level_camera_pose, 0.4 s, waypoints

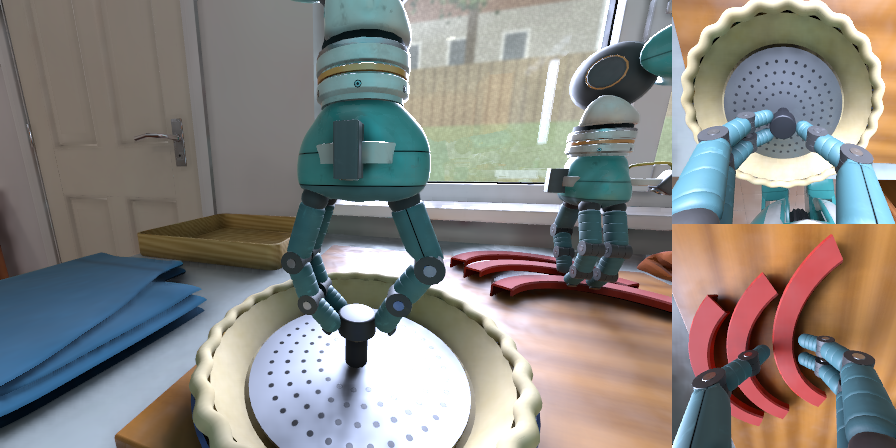R 321 129 328, 0 100 0, -32 0 -95, 31, tips 0 -24 146, 12 24 147, -12 23 147. L 18 106 184, 0 100 0, 96 0 -30, 24, tips 0 22 145, 12 -20 147, -12 -19 147. Base. Camera 177, 0 20 98, 100 0 0
R580532332500600500468500405031t500500500i500500500m500500500 L504526296500600500596500470024t500500500i500500500m500500500 B500500500

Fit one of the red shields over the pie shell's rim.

R580536332499600500467499406009t500502500i500495500m500496500 L504518296500600500596500470042t500508500i500491500m500490500 B499500500
